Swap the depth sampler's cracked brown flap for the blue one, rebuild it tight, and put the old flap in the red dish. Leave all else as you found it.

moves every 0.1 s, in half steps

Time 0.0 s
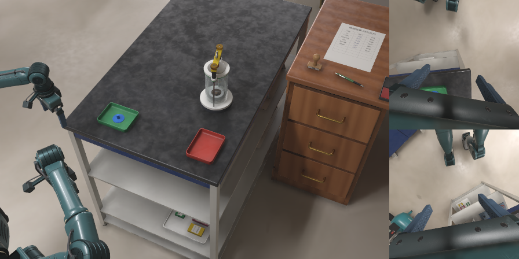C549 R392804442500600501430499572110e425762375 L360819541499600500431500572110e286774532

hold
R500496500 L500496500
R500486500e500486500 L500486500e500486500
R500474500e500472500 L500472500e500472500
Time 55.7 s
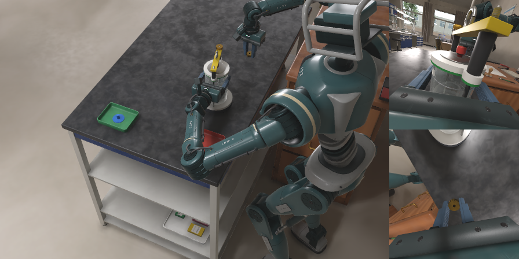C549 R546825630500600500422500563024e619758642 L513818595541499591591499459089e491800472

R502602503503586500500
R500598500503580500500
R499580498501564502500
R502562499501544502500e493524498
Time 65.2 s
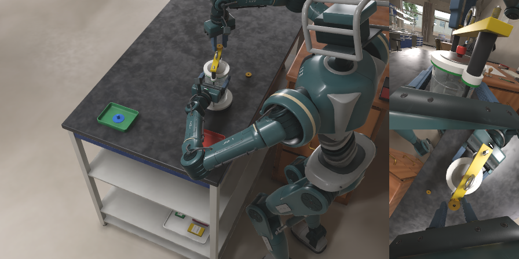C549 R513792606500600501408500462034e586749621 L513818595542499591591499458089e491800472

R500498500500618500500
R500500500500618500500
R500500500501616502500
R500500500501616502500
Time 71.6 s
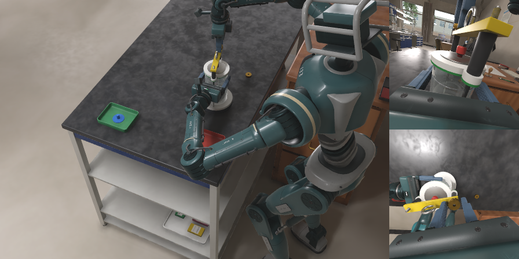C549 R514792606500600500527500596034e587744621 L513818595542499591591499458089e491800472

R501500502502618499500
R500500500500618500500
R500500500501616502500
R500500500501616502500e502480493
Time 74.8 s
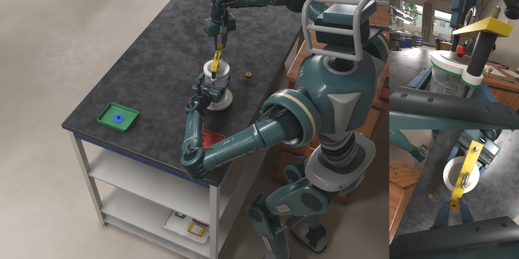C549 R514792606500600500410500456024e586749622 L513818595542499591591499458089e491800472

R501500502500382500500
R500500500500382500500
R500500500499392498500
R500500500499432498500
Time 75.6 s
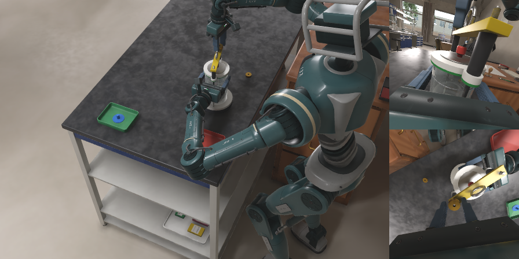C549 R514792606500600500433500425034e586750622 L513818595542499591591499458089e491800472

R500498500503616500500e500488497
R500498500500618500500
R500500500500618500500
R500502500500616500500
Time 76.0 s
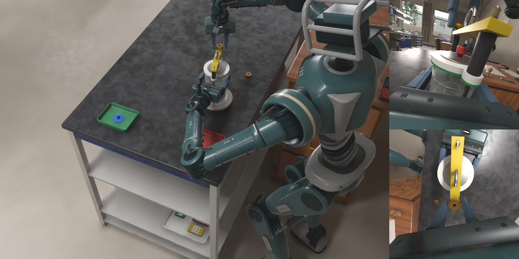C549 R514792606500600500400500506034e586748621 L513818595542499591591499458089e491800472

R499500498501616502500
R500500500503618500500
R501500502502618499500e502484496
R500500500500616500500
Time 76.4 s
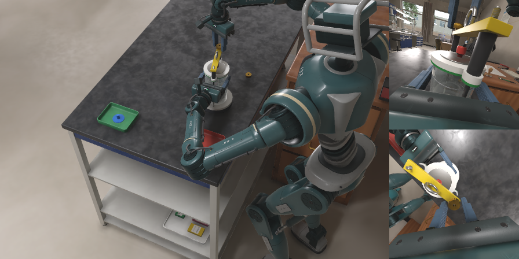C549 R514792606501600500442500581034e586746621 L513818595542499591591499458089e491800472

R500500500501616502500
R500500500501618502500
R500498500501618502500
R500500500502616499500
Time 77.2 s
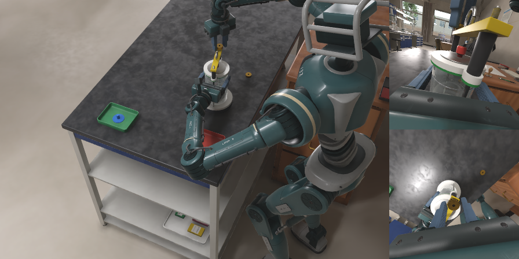C549 R514792606500600500592500539034e587742620 L513818595542499591591499458089e491800472

R499500498500616500500e500480490
R500500500502618499500
R501498502502618499500
R500500500501616502500
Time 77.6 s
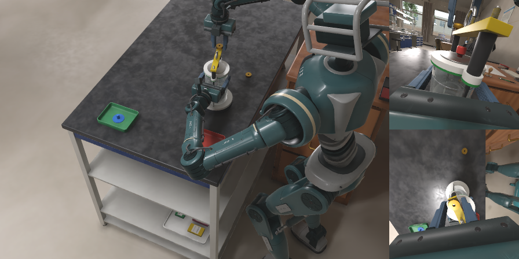C549 R514792606500600500588500452034e588738618 L513818595542499591591499458089e491800473

R500500500501608502500
R500500500500568500500
R500500500
hold
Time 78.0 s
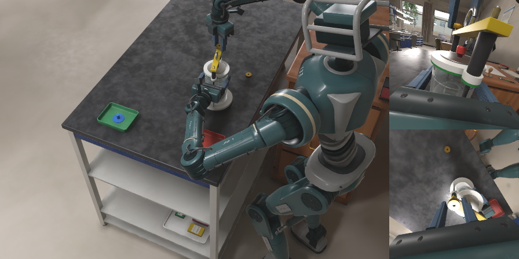C549 R514792606500600500561500421034e588736617 L513818595542499591591499458089e491800472

R500500500500500500500
R500500500
R500500500500500500482
hold
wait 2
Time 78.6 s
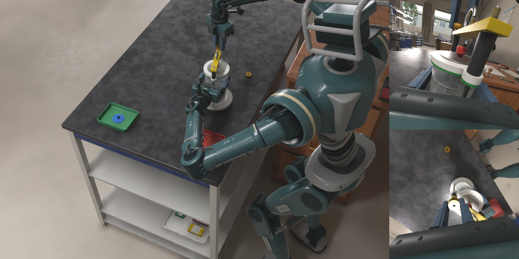C549 R513792606500600500561500421024e588736617 L513818595542499591591499458089e491800472

R500500500500492500500
R500500500500450500500
R500500500499406498500
R500500500499386498500
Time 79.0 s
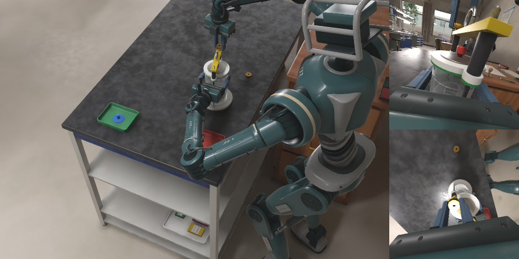C549 R513792606500600500586500449024e588738618 L513818595542499591591499458089e491800472

R500500500497384500500
R500500500497384500500
R502500499499382498500
R502500499499382498500
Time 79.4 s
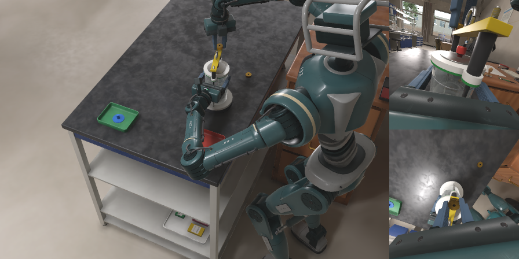C549 R513792606500600500594500535024e587741619 L513818595542499591591499458089e491800472

R502500499499382498500
R502500499499384498500
R502500499499384498500
R502500499499382498500
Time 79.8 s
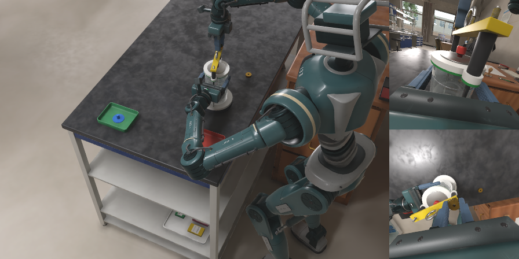C549 R513792606500600500532500595024e587744620 L513818595542499591591499458089e491800472

R502500499497382500500
R502500499497382500500
R500500500499382498500
R500500500499384498500
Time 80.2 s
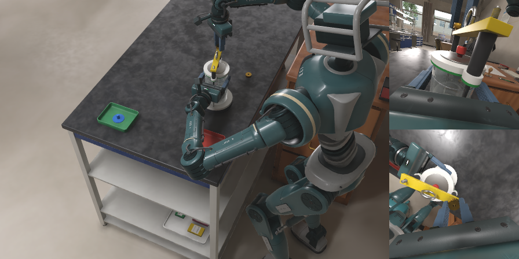C549 R513792606500600501445500584024e586746621 L513818595542499591591499458089e491800472

R500500500497384500500
R500500500497382500500e501502502
R500500500499382498500
R500500500499384498500
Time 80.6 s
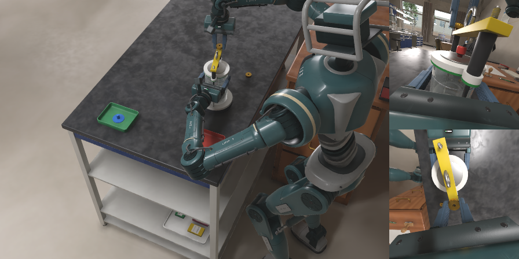C549 R513792606500600501400500510024e586748621 L513818595542499591591499458089e491800472

R500500500499384498500
R500500500499382498500
R500500500499382498500
R500500500499384498500
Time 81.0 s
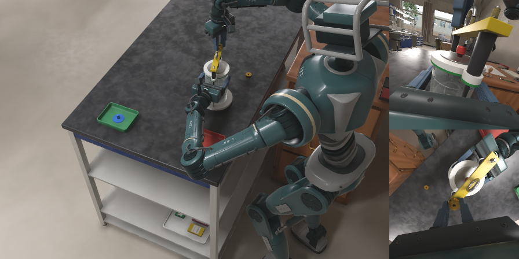C549 R513792606500600500430500428024e586749622 L513818595542499591591499458089e491800472

R500500500499392498500
R500500500499432498500
R500500500500484500510
R500500500500546500500
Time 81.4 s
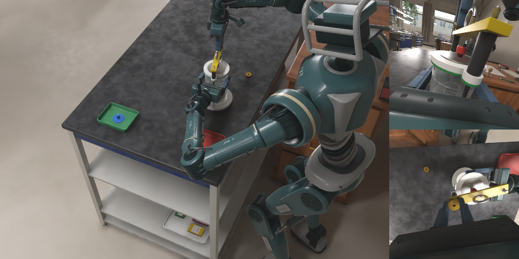C549 R513792606500600500473500404025e586750622 L513818595542499591591499458089e491800472

R500500500500594500500
R500500500502614499500
R500500500503616500500
R500500500501616502500
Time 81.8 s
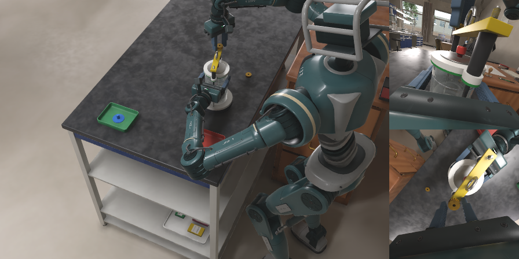C549 R513792606500600500413500451034e586749621 L513818595542499591591499458089e491800472

R500500500500618500500
R500500500500618500500e503486498
R502500499501618502500
R501498502503616500500
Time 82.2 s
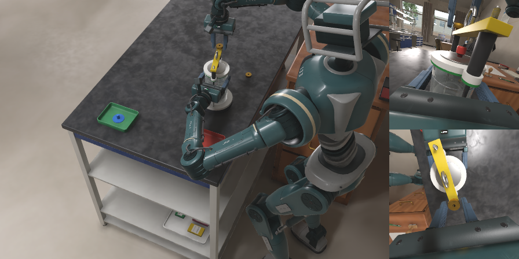C549 R513792606500600500408500538034e587747621 L513818595542499591591499458089e491800472

R500500500500616500500
R500500500500618500500
R500500500500618500500
R500500500503616500500
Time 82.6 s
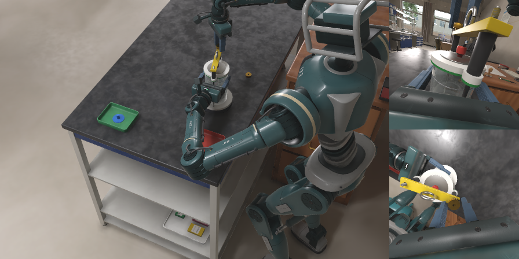C549 R514792606500600500472500596034e587745621 L513818595542499591591499458089e491800472

R500500500503616500500
R500500500500618500500
R500500500500618500500
R500500500503616500500
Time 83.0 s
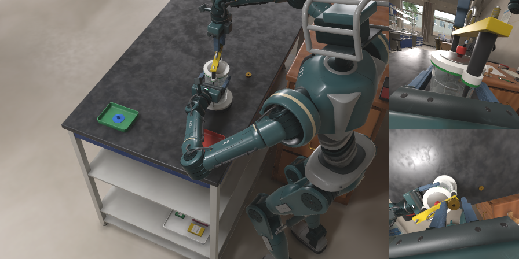C549 R514792606500600500558500582034e587743620 L513818595542499591591499458089e491800472

R500500500503616500500e502480493
R500500500500618500500
R500498500500618500500
R501500502502616499500
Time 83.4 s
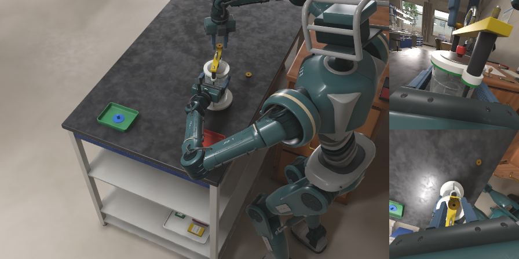C549 R514792606500600500600500506034e587740619 L513818595542499591591499458089e491800472

R500500500503616500500
R500500500501616502500
R500500500500608500500
R500500500500568500500
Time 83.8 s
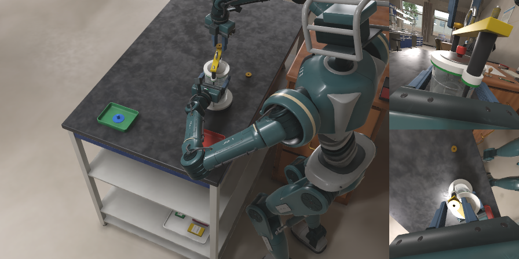C549 R514792606500600500569500428034e588737618 L513818595542499591591499458089e491800472

R500500500500516500482
R500500500500454500500
R500500500500406500500
R500500500499386498500
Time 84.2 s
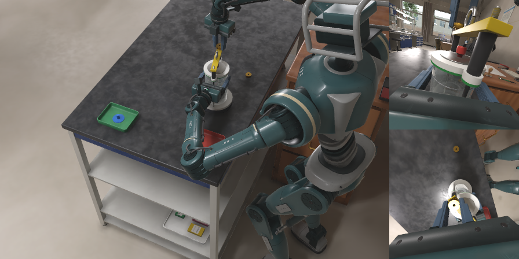C549 R513792606500600500586500448024e588738618 L513818595542499591591499458089e491800472

R500500500499382498500
R500500500497382500500
R502500499497382500500
R502500499499384498500
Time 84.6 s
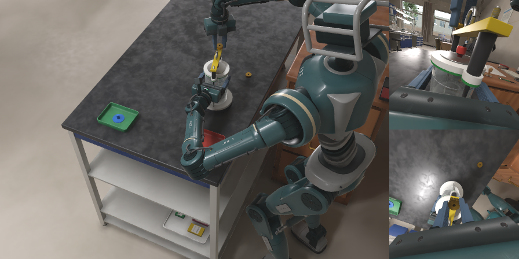C549 R513792606500600500594500535024e587741620 L513818595542499591591499458089e491800472

R502500499499384498500
R502500499497382500500
R502500499499382498500
R502500499500384500500
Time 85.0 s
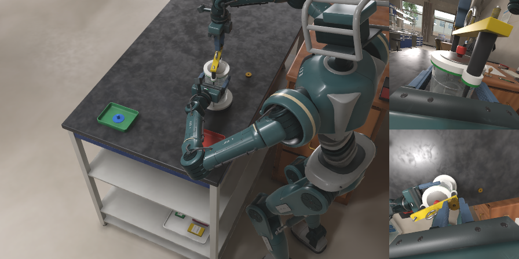C549 R513792606500600500531500595024e587744620 L513818595542499591591499458089e491800472

R502500499497384500500e500506503
R502500499499382498500
R500500500499382498500
R500500500499382498500
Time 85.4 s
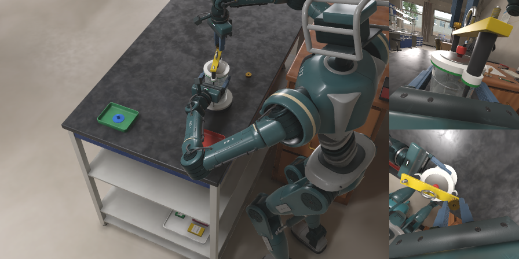C549 R513792606500600500446500584024e586746621 L513818595542499591591499458089e491800472

R500500500497382500500
R500500500497384500500
R500500500499384498500
R500500500499382498500
